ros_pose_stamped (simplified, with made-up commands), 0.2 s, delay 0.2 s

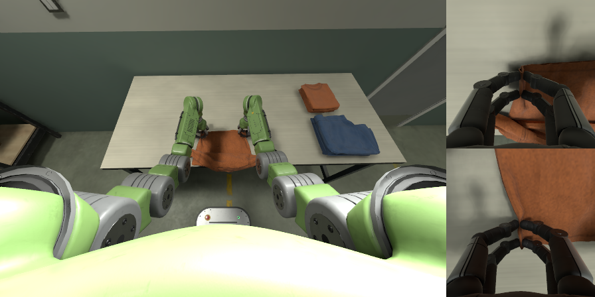R 593 -137 27, 0 0 -100, 1 100 0, 0, tips 18 -9 143, 18 7 142, -18 8 143, -18 -8 143. L 584 136 28, 0 0 -100, -1 -100 0, 0, tips 18 9 143, 18 -6 142, -18 -7 142, -18 8 142. Base. Head 0 63. Camera 98 0 801, 45 0 -89, 0 -100 0
right_pose: {position: {x: 0.5930, y: -0.1368, z: 0.0268}, orientation: {x: 0.006, y: 1.000, z: 0.002, w: 0.001}}
right_gripper: {position: 0.0000}
right_thumb: {thumb_x: 0.0183, thumb_y: -0.0087, thumb_z: 0.1434}
right_index: {index_x: 0.0184, index_y: 0.0067, index_z: 0.1419}
right_middle: {middle_x: -0.0184, middle_y: 0.0082, middle_z: 0.1427}
right_ring: {ring_x: -0.0184, ring_y: -0.0075, ring_z: 0.1427}
left_pose: {position: {x: 0.5839, y: 0.1363, z: 0.0282}, orientation: {x: 1.000, y: -0.007, z: -0.001, w: 0.002}}
left_gripper: {position: 0.0000}
left_thumb: {thumb_x: 0.0185, thumb_y: 0.0091, thumb_z: 0.1435}
left_index: {index_x: 0.0184, index_y: -0.0065, index_z: 0.1420}
left_middle: {middle_x: -0.0184, middle_y: -0.0073, middle_z: 0.1419}
left_ring: {ring_x: -0.0184, ring_y: 0.0081, ring_z: 0.1423}
base: {forward: 0.0000, left: 0.0000, turn_left: 0.000}
head: {pan: -0.001, tilt: 1.098}

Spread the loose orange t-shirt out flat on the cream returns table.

right_pose: {position: {x: 0.5931, y: -0.1368, z: 0.0279}, orientation: {x: 0.006, y: 1.000, z: 0.002, w: 0.000}}
right_thumb: {thumb_x: 0.0184, thumb_y: 0.0161, thumb_z: 0.1283}
right_index: {index_x: 0.0184, index_y: -0.0254, index_z: 0.1198}
right_middle: {middle_x: -0.0184, middle_y: -0.0264, middle_z: 0.1191}
right_ring: {ring_x: -0.0184, ring_y: 0.0270, ring_z: 0.1195}
left_pose: {position: {x: 0.5847, y: 0.1369, z: 0.0298}, orientation: {x: 1.000, y: -0.008, z: -0.002, w: 0.001}}
left_thumb: {thumb_x: 0.0185, thumb_y: -0.0154, thumb_z: 0.1287}
left_index: {index_x: 0.0184, index_y: 0.0258, index_z: 0.1202}
left_middle: {middle_x: -0.0184, middle_y: 0.0252, middle_z: 0.1203}
left_ring: {ring_x: -0.0184, ring_y: -0.0244, ring_z: 0.1207}
base: {forward: -0.0001, left: 0.0000, turn_left: 0.000}
